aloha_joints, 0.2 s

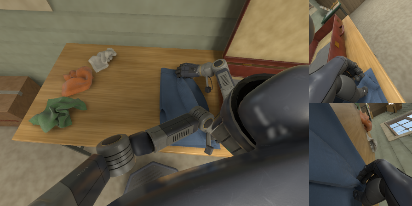R joints 79 37 -60 57 87 -61 -116, 508 -450 828, 48 -11 -87, 52 83 19, 23, tips 15 28 124, 21 66 125, 4 65 125, -13 65 121, -27 68 109. L joints -59 50 -52 41 62 -49 -42, 119 -363 831, -1 0 -100, 53 85 0, 20, tips 15 -29 125, 21 -64 125, 4 -64 125, -13 -65 122, -27 -67 109. Torso joints 655. Base. Head -29 60. Camera 91 -35 1499, 43 -24 -87, -48 -88 0
[-1.035, 0.878, -0.909, 0.713, 1.088, -0.863, -0.731, 0.21, 0.015, -0.029, 0.125, 0.021, -0.064, 0.125, 0.004, -0.064, 0.125, -0.013, -0.065, 0.122, -0.027, -0.067, 0.109, 1.374, 0.649, -1.040, 1.001, 1.515, -1.073, -2.023, 0.24, 0.015, 0.028, 0.124, 0.021, 0.066, 0.125, 0.004, 0.065, 0.125, -0.013, 0.065, 0.121, -0.027, 0.068, 0.109, 0.655, 0.000, 0.000, 0.000, -0.497, 1.051]

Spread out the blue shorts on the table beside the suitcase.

[-1.069, 0.898, -0.898, 0.667, 1.101, -0.851, -0.740, 0.23, 0.015, -0.028, 0.125, 0.021, -0.065, 0.125, 0.004, -0.065, 0.126, -0.013, -0.066, 0.122, -0.027, -0.068, 0.109, 1.383, 0.656, -1.032, 0.987, 1.522, -1.090, -2.041, 0.25, 0.015, 0.028, 0.125, 0.021, 0.066, 0.125, 0.004, 0.066, 0.125, -0.013, 0.068, 0.121, -0.027, 0.069, 0.109, 0.655, 0.000, 0.000, 0.000, -0.496, 1.052]
